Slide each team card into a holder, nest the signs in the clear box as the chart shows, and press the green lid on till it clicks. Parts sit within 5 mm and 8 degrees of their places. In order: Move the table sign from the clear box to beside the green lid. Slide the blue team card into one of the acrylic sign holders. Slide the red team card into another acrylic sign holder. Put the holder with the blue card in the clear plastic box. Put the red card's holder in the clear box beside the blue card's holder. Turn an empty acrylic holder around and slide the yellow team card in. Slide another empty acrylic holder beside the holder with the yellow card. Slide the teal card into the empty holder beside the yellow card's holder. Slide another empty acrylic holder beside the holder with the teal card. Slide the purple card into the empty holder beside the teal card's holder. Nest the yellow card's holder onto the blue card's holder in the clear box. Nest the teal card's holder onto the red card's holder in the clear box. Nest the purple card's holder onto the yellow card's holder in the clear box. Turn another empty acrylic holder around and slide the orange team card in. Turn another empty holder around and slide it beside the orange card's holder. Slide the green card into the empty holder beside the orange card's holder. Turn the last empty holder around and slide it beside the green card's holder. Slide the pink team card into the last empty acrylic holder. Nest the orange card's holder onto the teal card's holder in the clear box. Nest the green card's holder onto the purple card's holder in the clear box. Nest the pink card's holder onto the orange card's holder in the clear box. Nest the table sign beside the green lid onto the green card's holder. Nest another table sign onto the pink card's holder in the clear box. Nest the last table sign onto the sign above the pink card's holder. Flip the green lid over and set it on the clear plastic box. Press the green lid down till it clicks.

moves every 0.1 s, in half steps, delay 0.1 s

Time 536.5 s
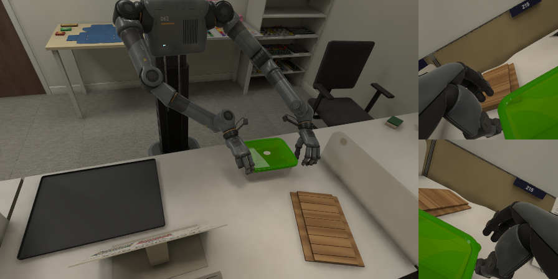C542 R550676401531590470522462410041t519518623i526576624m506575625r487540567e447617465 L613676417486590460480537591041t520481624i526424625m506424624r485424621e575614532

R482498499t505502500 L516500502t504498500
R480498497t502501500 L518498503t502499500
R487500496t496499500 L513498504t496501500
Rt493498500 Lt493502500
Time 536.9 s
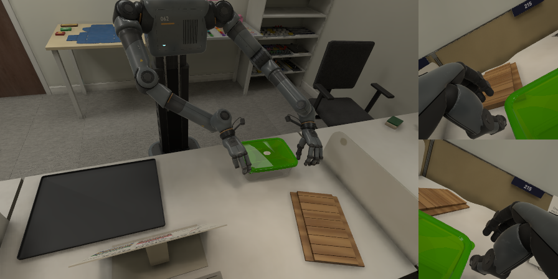C542 R546676401531590470522462410040t525520623i526576624m506575625r487540567e443618462 L616676417486590459480538590039t525480624i526424625m506424624r485424621e575613529

Rt493498500 Lt493502500
Lt496502500
hold
hold
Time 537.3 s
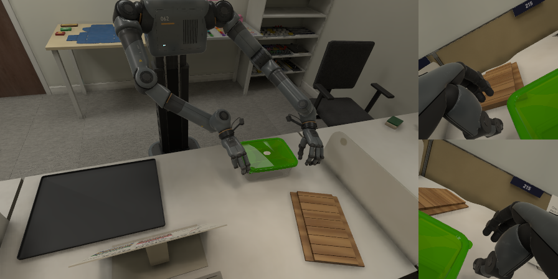C542 R546676401531590470522462410041t517518623i526576624m506575625r487540567e443618462 L616676417486590459480538590042t517482624i526424625m506424624r485424621e575613529

hold
R500474500 L500472500
R501450504 L498446501
R510454524 L481452516e530484556
R521478545 L460476533499500502500
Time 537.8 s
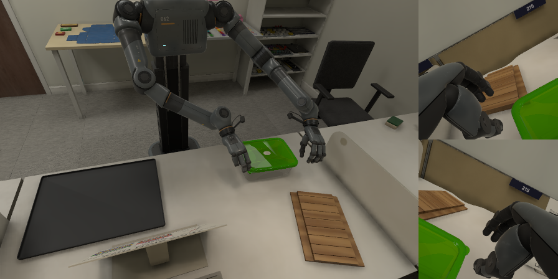C542 R546670402531590470522462410041t517518623i526576624m506575625r487540567e441617461 L616669418486590459480538590042t517482624i526424625m506424624r485424621e579611536

R528492557501498498500 L449492542
R528500557e515504512 L448500539
R519512543 L457512530499502502500
R512520524 L470520519
